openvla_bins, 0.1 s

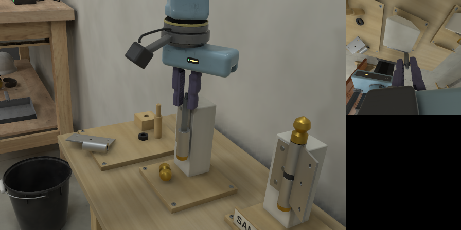R 14 -26 580, -4 91 42, 87 24 -43, 13. Camera 371, 5 -90 -43

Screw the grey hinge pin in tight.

129 128 128 129 128 128 1
